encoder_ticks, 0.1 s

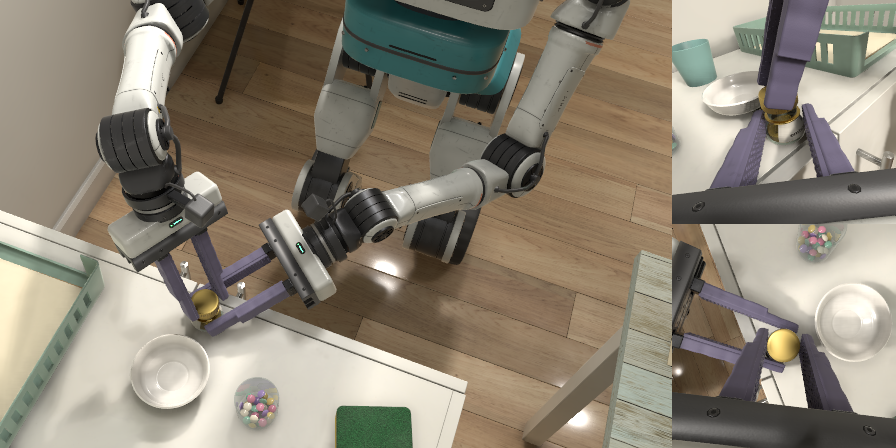R joints 85 16 -59 45 -102 89 -35, 671 -124 62, 18 33 -93, 87 -49 0, 36. L joints 37 -3 -36 78 -156 34 -4, 668 -124 18, 73 -63 -25, -65 -76 0, 41. Torso joints 212. Camera 1026 124 956, -51 -12 -85, -34 94 7
3018,2230,1379,2563,885,3064,1650,36,2467,2011,1641,2939,268,2440,2001,41,212

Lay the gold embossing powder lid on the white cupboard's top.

3028,2228,1379,2558,887,3072,1652,26,2467,2011,1642,2940,268,2440,2001,62,212
